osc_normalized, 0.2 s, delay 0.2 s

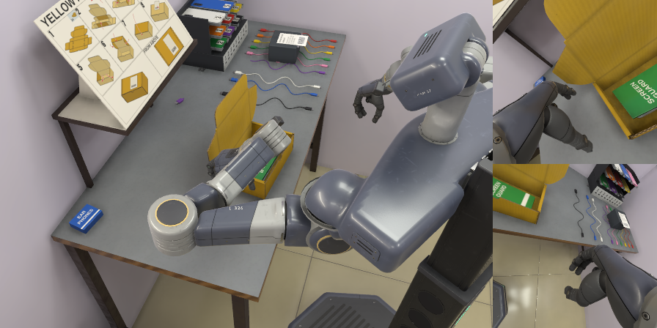R 339 -271 142, -14 0 -99, 99 0 -14, 30, tips 15 24 124, 24 70 125, 6 70 125, -10 40 66, -21 39 60. L 428 180 118, 0 0 -100, -92 -40 0, 95, tips 15 8 124, 24 -102 125, 7 -102 126, -10 -40 66, -21 -39 59. Base. Camera -202 651 1005, 53 -44 -73, -65 -76 -2

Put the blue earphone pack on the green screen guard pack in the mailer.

[0.000, 0.000, 0.000, 0.000, 0.000, 0.000, 0.37, 0.000, 0.000, 0.000, 0.000, 0.000, 0.000, 0.000, 0.000, 0.000, 0.000, 0.000, 0.000, 0.000, 0.000, 0.000, -0.114, 0.246, 0.026, 0.000, 0.000, 0.000, -0.99, 0.000, 0.000, 0.000, 0.000, 0.000, 0.000, 0.000, 0.000, 0.000, 0.000, 0.000, 0.000, 0.000, 0.000, 0.000, 0.000, 0.000, 0.000]
